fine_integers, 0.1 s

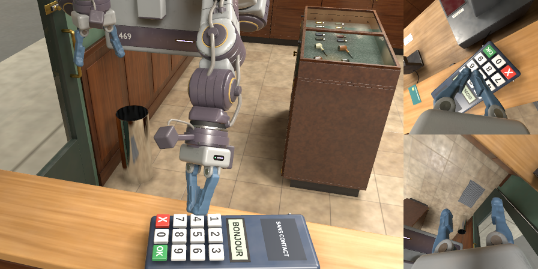R 310 -42 228, 0 1 -100, 73 -68 0, 72. L 573 231 115, 57 1 -82, -57 -71 -40, 0. Camera 1005 343 527, -82 -20 -54, -24 97 0
30954,-4163,22848,-28739,-12539,-39,7200,57308,23143,11543,-25892,10559,-8002,0

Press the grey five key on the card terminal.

30950,-4167,22847,-28740,-12539,-37,7200,57219,23120,9249,-25965,10580,-7915,0
